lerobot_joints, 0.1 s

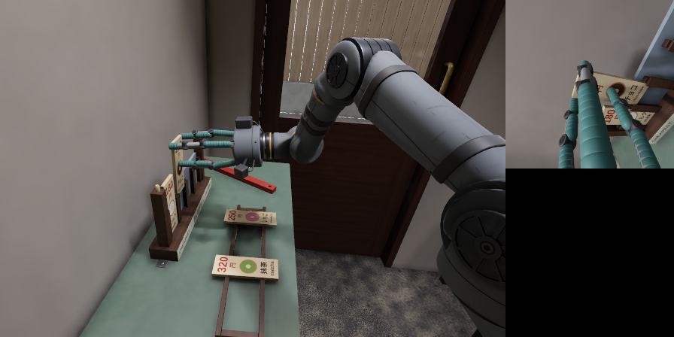R joints -22 90 64 87 81 87 -145, 655 -330 233, 99 -1 -13, -8 -84 -53, 65. Torso joints 786. Camera 446 254 515, 5 -88 -48, -100 -8 5
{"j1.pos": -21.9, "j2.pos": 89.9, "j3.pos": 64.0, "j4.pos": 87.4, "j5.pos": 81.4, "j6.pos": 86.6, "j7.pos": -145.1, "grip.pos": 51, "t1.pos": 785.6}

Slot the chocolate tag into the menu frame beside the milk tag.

{"j1.pos": -23.1, "j2.pos": 90.5, "j3.pos": 66.6, "j4.pos": 86.7, "j5.pos": 83.0, "j6.pos": 86.3, "j7.pos": -148.9, "grip.pos": 43, "t1.pos": 785.6}
